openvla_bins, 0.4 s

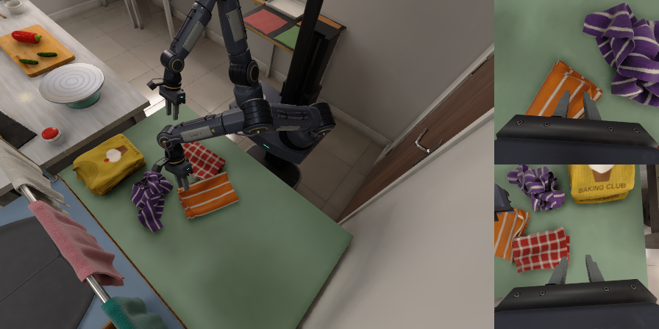R -323 -214 1012, -21 75 63, -76 -53 38, 34. L -256 87 945, 6 82 57, -81 -29 51, 25. Base. Camera 1747, 7 -51 -86

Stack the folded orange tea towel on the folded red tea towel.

161 155 122 127 129 136 80 142 145 118 151 137 158 65 128 128 128
